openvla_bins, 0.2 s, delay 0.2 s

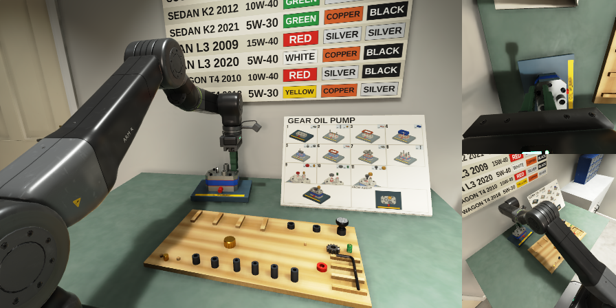R 13 46 964, 5 96 28, -20 28 -94, 15. Base. Camera 410, -5 -96 -28

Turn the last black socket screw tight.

127 127 130 123 41 102 34 128 128 128
